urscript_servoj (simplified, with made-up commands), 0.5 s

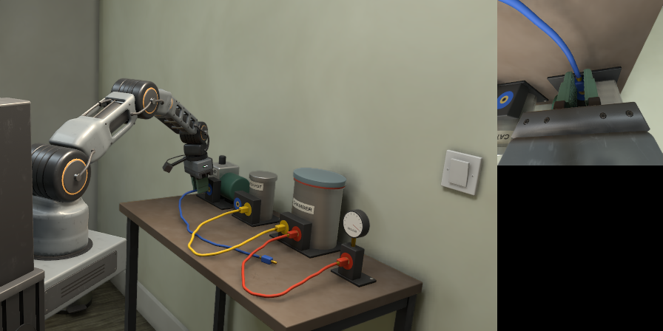R joints 2 58 61 -7 53 35, 685 -38 56, 16 -11 -98, 54 84 0, 15. Torso joints 546. Base. Camera -789 -758 530, 91 34 -23, 37 -93 8
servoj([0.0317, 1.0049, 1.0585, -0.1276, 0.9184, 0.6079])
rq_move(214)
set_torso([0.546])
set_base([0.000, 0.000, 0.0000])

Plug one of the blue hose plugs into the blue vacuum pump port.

servoj([0.0473, 1.0698, 0.9438, -0.1436, 0.9365, 0.6000])
rq_move(254)
set_base([0.000, 0.000, 0.0015])
